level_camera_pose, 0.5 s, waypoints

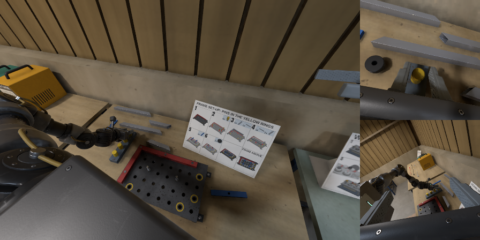R 291 132 231, -90 11 43, 44 23 87, 110. L -323 657 548, 20 64 74, 96 0 -27, 36. Base. Camera 727, 0 72 70, 100 0 0
R573533308410511543544523587110 L419664387520564574596500473036 B500500500

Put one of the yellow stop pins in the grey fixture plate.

L419669387521564574596500473035
